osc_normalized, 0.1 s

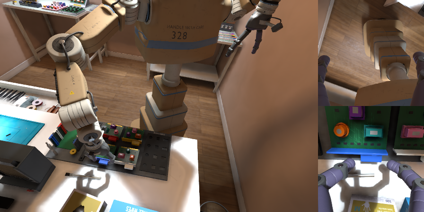R 377 -495 58, 0 0 -100, 51 86 0, 49, tips 0 -33 146, 0 33 147. L 281 144 438, 0 0 -100, 0 -100 0, 126, tips 0 75 146, 0 -74 147. Base. Camera 682 -431 689, -61 33 -72, 38 92 11

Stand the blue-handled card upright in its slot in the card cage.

[-0.001, -0.002, -0.025, 0.000, 0.000, 0.000, 0.23, 0.000, 0.000, 0.000, 0.000, 0.000, 0.000, 0.000, 0.000, 0.000, 0.000, 0.000, 0.000, -1.00, 0.000, 0.000, 0.000, 0.000, 0.000, 0.000, 0.000, 0.000, 0.000]
